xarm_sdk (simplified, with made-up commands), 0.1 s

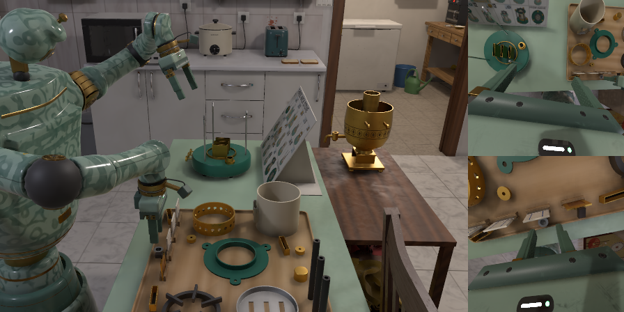R 453 -51 81, 0 -1 -100, 20 -98 1, 39. L 415 341 346, 42 0 -91, -1 -100 0, 110. Base. Camera 847 -900 705, -20 89 -41, 97 22 1
right.set_servo_cartesian([452.8, -50.5, 81.2, 179.5, 0.1, 11.3])
right.set_gripper_position(300)
left.set_servo_cartesian([414.8, 341.3, 346.4, -179.9, -24.6, -0.6])
left.set_gripper_position(850)
base.move(0.0, 0.0, 0.0)

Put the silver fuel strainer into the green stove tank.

right.set_servo_cartesian([452.9, -46.5, 58.7, 180.1, 0.2, 11.8])
left.set_servo_cartesian([414.6, 341.3, 346.8, -179.9, -24.5, -0.6])
